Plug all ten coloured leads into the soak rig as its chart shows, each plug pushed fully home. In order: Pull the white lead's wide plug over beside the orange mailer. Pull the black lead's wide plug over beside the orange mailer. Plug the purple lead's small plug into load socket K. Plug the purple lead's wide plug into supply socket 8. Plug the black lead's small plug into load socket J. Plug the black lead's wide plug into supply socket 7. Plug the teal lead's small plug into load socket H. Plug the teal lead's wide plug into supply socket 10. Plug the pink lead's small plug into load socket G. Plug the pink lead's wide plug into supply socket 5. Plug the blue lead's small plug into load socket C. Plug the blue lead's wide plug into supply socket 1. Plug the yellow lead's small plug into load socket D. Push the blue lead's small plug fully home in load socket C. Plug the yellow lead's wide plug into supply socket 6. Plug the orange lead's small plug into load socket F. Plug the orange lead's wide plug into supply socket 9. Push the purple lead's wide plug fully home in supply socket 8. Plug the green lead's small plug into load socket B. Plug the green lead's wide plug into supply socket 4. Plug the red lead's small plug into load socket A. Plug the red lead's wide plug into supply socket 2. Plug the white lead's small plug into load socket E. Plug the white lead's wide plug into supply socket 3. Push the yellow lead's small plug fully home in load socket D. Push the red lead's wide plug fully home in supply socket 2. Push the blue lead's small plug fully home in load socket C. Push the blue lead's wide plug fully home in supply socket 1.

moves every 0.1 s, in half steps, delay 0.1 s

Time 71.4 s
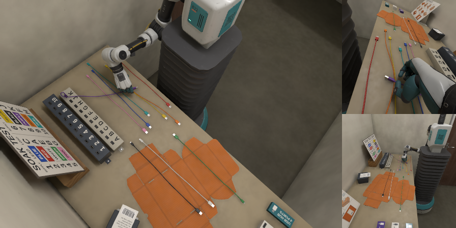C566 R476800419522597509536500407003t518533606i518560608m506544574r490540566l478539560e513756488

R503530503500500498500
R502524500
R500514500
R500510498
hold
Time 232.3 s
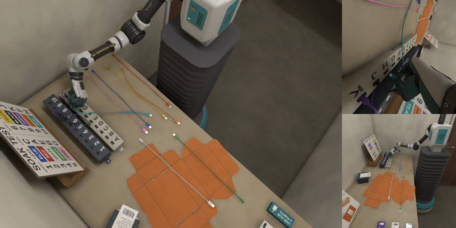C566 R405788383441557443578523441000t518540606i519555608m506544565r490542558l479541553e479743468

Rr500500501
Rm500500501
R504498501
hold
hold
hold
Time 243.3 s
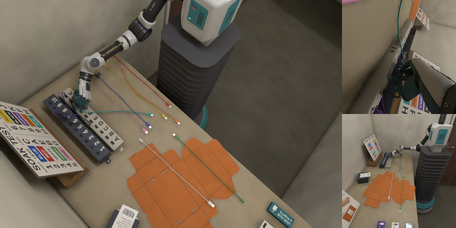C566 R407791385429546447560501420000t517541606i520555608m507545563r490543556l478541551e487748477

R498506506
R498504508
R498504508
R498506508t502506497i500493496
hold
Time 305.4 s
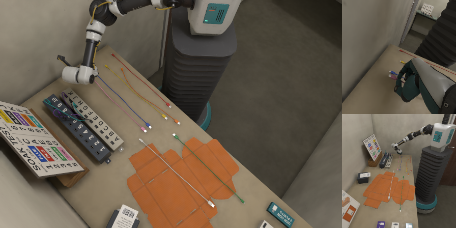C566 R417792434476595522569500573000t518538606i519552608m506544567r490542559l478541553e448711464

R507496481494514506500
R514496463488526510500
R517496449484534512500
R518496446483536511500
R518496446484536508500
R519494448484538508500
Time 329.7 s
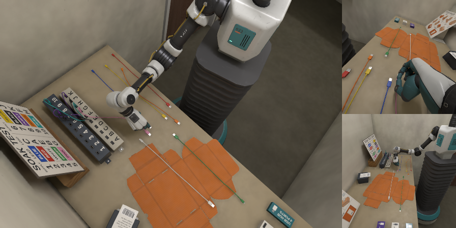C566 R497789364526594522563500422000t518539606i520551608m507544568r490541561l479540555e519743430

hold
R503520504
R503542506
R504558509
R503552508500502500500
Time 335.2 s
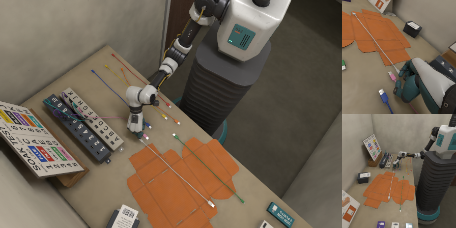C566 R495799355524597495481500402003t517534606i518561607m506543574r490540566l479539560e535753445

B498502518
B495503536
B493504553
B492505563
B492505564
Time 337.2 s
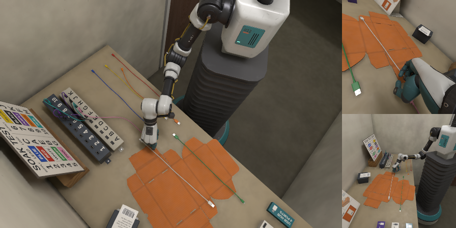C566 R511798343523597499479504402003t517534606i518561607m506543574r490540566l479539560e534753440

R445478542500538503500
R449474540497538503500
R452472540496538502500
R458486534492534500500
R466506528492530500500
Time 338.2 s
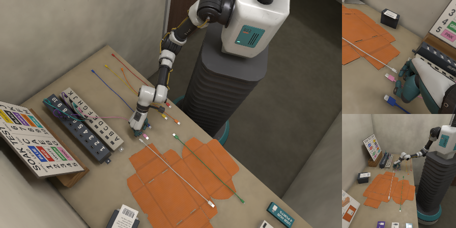C566 R495800356519597486441500419003t517534606i518561607m506543574r490540566l479539560e528749458

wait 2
R501498499
R503502497500502500500
R503510497
R504518496
R503522494500502500500
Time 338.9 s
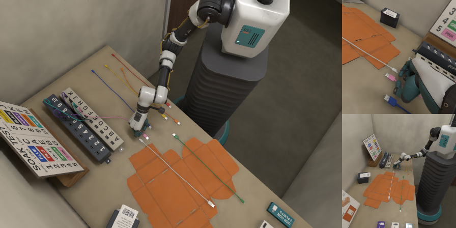C566 R495801355519597486441500420003t517534606i518561607m506543574r490540566l479539560e528750457

R503522494
R501518496
R503516500
R503514500
R503512500
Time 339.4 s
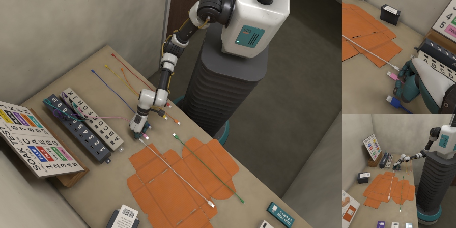C566 R495806355519597485440500420003t517534606i518561607m506543574r490540566l479539560e531751455

R501510499
R500506500
Rt500499501i500500501
hold
Rt500499502
Rt500504501i500496501
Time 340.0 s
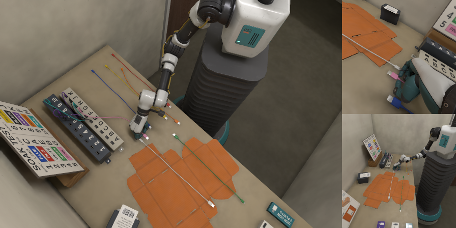C566 R495808354519597485440499420003t518534605i518560607m506543574r490540566l479539560e531751455

hold
Ri500495500
Ri501495500
Rt500501500i501495500
Ri500496500
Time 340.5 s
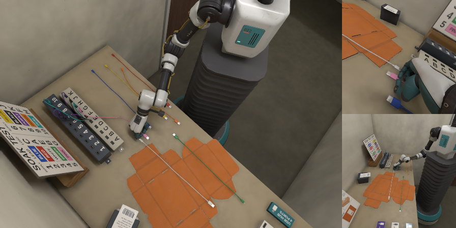C566 R495808354519597485440499420000t518538606i519554607m506543574r490540566l479539560e531751455

Rt500498500i499500500
Rt500501499i500497499m500500499r500500499l500500499
Rt500503499m500500497r500500497l500500497
Ri501497499
R503502503m500500497r500500497
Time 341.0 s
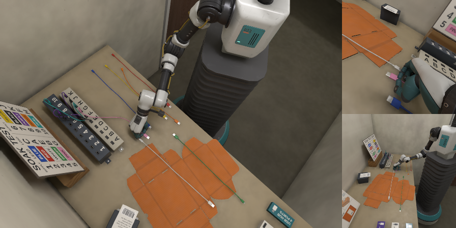C566 R495808354519597485440499420000t518537605i519552607m506543572r490540564l479539558e531751455

R503494503m500500497r500500497l500500498
R503486500
R503478500
R501470499i500496499m500501498r500501498l501501498
R503462500t500502499i500497499
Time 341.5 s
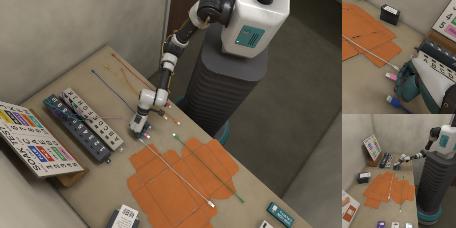C566 R495805355519597485440500420000t518538606i520553607m506543569r490540561l478539556e531751455

R503452500
R503444500
R500448500
R501456499
R501472499
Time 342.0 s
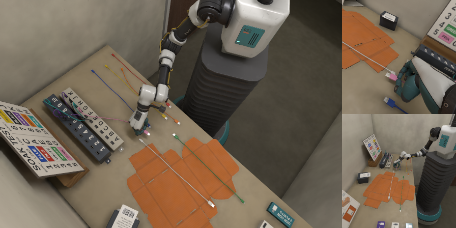C566 R495795355519597485440500420000t518538606i519552608m506544567r490541560l479540554e527749458

R501484499
R501494499
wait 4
R501498499
hold
hold
R491470492500496506500t500504499i500496498m500500499
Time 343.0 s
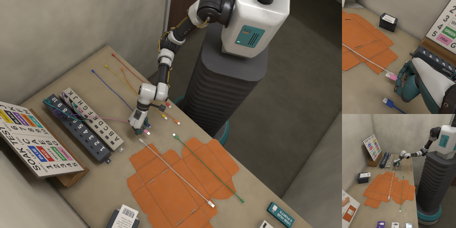C566 R495793355519597485440500420000t518538606i519552608m506544567r490541560l479540554e525748458

R480442484500488511500r500501499l500500499
R466418474501482520500m500500498r499501498
R461416469501476523500t500504498i501496498l500501499
R452426461501472525500l500501499
R443444456503470527500
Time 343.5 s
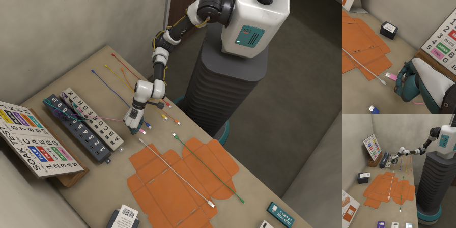C566 R488779350509599487451493413000t518538606i519552608m506544565r490542558l478541553e518745455

R437466453504470528500
R433476449503470530500
R431478448503470530500
R429476448500470530500m500500501r500500501l501499501
R429472451500470530500m500500502
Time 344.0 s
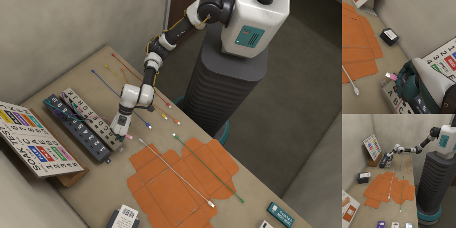C566 R472772339489599490476487404000t518538606i519552608m506544565r490542558l478541553e511741442

R427468452500470530500r500500502l501499502
R429464453500472530500
R433462455498474531500m500499501r500499501
R440464461498478528500
R452468469498482523500
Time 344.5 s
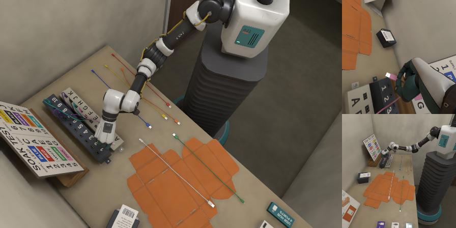C566 R454765327469594485502485401000t518538606i519552608m506544567r490541560l479540555e506735428

R471478481498488514500
hold
hold
R503494503m500501499r500501499l500500499
Rm500501498r500501498
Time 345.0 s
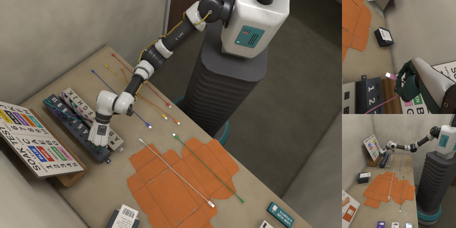C566 R448761324463591482510484402000t518538606i519552608m506543568r490541560l479540555e505732422

Rl500501498
Rm500500498
R504496504
hold
hold
hold
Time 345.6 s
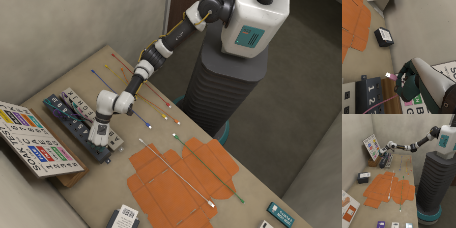C566 R448761324463591482510484402000t518538606i519552608m506544565r490542558l478541553e505732423

R504496501
R507496498
R512496492 B500498498
R519496488500498500500 B500496495
R525496485500496500500 B500494493
R530496482 B500493491
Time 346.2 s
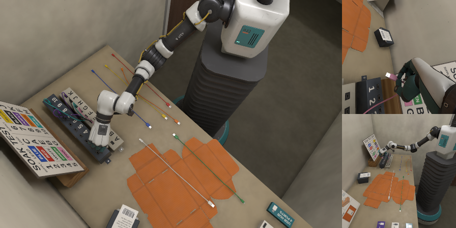C566 R449761324463591482509484402000t518538606i519552608m506544565r490542558l478541553e505733422

R540494474500496500500 B501491490
R546494469500494500500 B501490488
R551496463500494500500 B500488486
R555498460500492500500 B500487484
R559496461500492500500 B500486484
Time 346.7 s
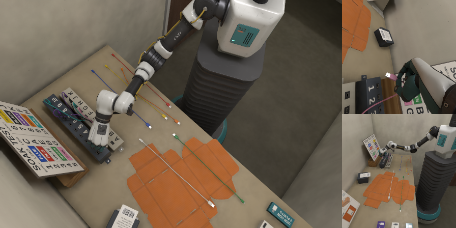C566 R448761324463591482509484402000t518538606i519552608m506544565r490542558l478541553e505735422

R564496457499492502500 B501486482
R569496453499492502500 B500485481
R573496448500492500500 B501484480
R577494448500492500500 B500483480
R576496447500492500500 B501482479
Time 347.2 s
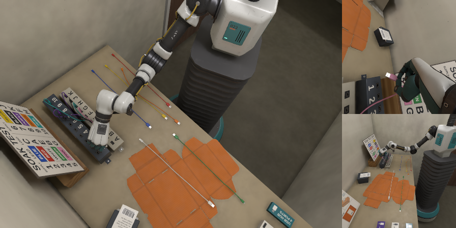C566 R448761324462591481510484402000t518538606i519552608m506544565r490542558l478541553e506738420

R577496447500490500500 B500482479
R575496447500490500500 B501482478
R579498447500490500500 B500482478
R578494446500490500500 B500483479
R578496447500490500500 B500483480
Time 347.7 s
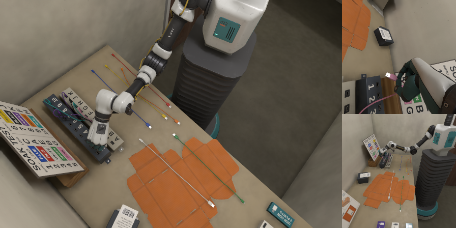C566 R447761325462591482509484402000t518538606i519552608m506544565r490542558l478541553e507739419

R572496450500492500500 B501484480
R570496451500492500500 B501484481
R563496453500492500500 B500485482
R563496457500492500500 B500486483
R556496462499494502500 B500488484
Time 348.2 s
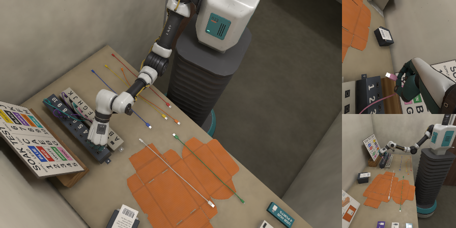C566 R448761324463591482509484402000t518538606i519552608m506544565r490542558l478541553e509737418

R555496463499494502500 B501488485
R548496466500494500500 B501489487
R541496471 B500491489
R533498478500496500500 B500493492
R530496483 B500494493
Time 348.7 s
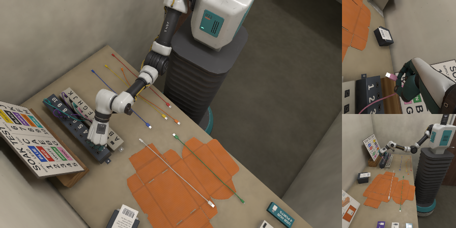C566 R447761325463591482509484402000t518538606i519552608m506544565r490542558l478541553e509735418

R522494486 B500496495
R512496492 B500498497
R508496497
hold
R504498500500498500500
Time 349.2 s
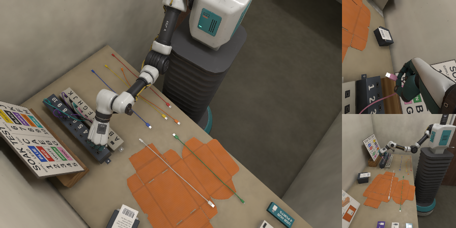C566 R448761325462591482509484402000t518538606i519552608m506544565r490542558l478541553e510734418

R504496502
hold
hold
hold
R501498503499498502500
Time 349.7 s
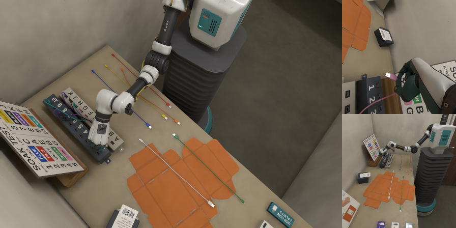C566 R448761325463591482510484402000t518538606i519552608m506544565r490542558l478541553e510735418

R491502511502488510500
R477506522503478519500
R469506530504472526500
R468506532501470527500
R470504533500470529500
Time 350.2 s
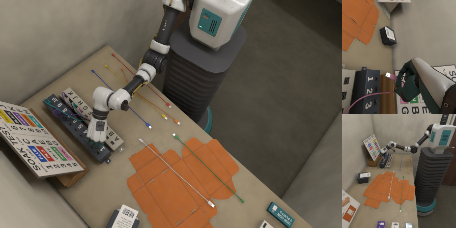C566 R443762328455586478524488404000t518538606i519552608m506544565r490542558l478541553e507736421

R469502530500470529500
R472502527500470529500
R473500525501472527500
R475498526500472529500
R477496527500472529500
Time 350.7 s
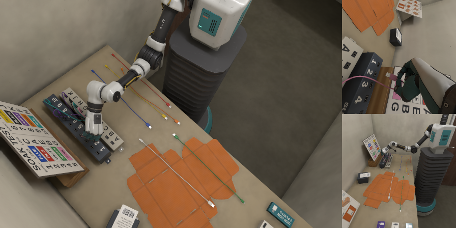C566 R435763334443575466548496413000t518538606i519552608m506544565r490542558l478541553e501739428

R475496526499472530500
R472498527498472530500
R467504529498472528500
R458512534499472526500
R443524538499480522500
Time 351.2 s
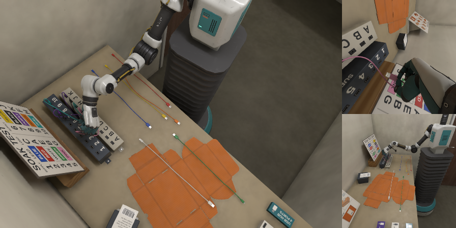C566 R428763340437560451566509426000t518538606i519552608m506544565r490542558l478541553e495741436

R434538540499488513500
R435544537
R447542529499500502500
R469542515
R487538505
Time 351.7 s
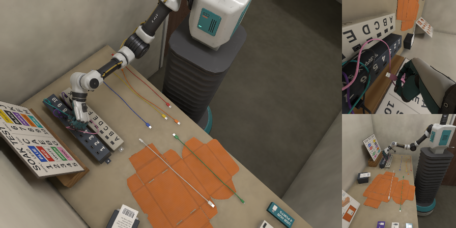C566 R414773348436555446570514430000t518538606i519552608m506544565r490542558l478541553e485739443

R498524499
R503508499
hold
hold
R503498497499506506500
R504502495498514510500
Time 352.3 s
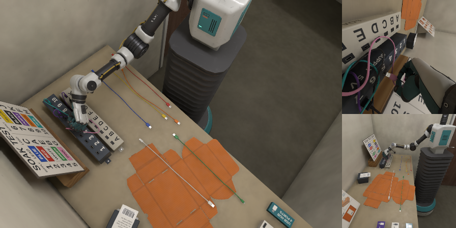C566 R413777348436555446570514430000t518538606i519552608m506544565r490542558l478541553e484738442

R508504493499520513500
R507504494499520513500
R505502494r500501499
R502502495
R498502495499502502500
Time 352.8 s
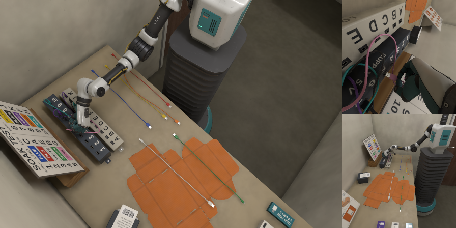C566 R413779346426549454560519422000t518538606i519552608m506544565r490542558l478541553e490741441

R499500493
R502500495
R505498494
hold
hold
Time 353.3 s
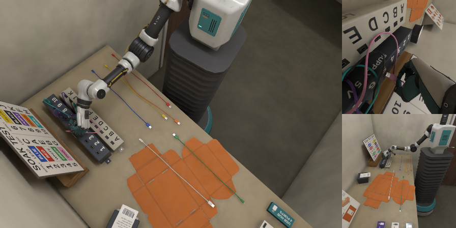C566 R412780345425548455559519422000t518538606i519552608m506544565r490543558l478541552e490740439

hold
R507496503492498507500
R510498507484494515500
R512500512478492521500
R511500514475492517500
